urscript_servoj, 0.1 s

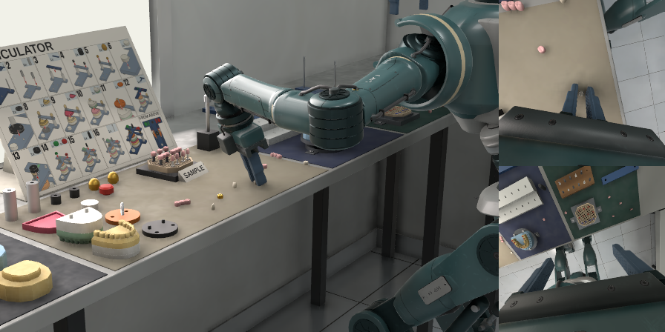R joints 143 38 -103 109 -44 97 -111, 325 -135 291, 0 0 -100, 0 -100 0, 110. L joints 118 106 -118 114 -77 94 -97, 270 430 15, -11 -33 -94, -95 32 0, 16. Torso joints 271. Base. Camera -822 1534 553, 67 -67 -31, -70 -71 0
servoj([2.4972, 0.6716, -1.7897, 1.9049, -0.7759, 1.7010, -1.9345]) # right
rq_move(0) # right
servoj([2.0508, 1.8483, -2.0635, 1.9970, -1.3485, 1.6431, -1.7007]) # left
rq_move(218) # left
set_torso([0.271])
set_base([0.000, 0.000, 0.0000])

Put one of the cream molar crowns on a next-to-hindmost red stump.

rq_move(234) # left
